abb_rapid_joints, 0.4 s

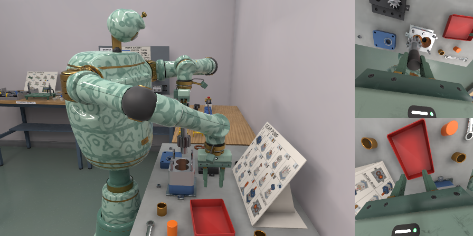R joints 92 24 -113 86 -111 79 -69, 482 -123 154, 0 0 -100, -95 -32 0, 42. L joints 97 32 -85 132 135 -113 156, 291 91 324, 0 -1 -100, 31 -95 0, 30. Torso joints 468. Base. Camera 657 -895 621, -36 89 -28, 93 37 0
T_ROB_R: MoveAbsJ [91.7,24.0,-112.7,86.2,-111.5,78.8,-68.9], vmax, fine, tool0;
T_ROB_R: g_MoveTo 42.4;
T_ROB_L: MoveAbsJ [96.7,31.6,-84.8,131.8,135.0,-113.3,155.7], vmax, fine, tool0;
T_ROB_L: g_MoveTo 29.6;
Set_torso [468.1];
Set_base [0.0,0.0,0.0];

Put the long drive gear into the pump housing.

T_ROB_R: MoveAbsJ [91.3,24.5,-111.6,86.7,-112.6,79.9,-69.1], vmax, fine, tool0;
T_ROB_L: MoveAbsJ [94.6,27.5,-86.1,129.5,131.8,-112.8,157.0], vmax, fine, tool0;
T_ROB_L: g_MoveTo 0.0;
Set_torso [466.0];
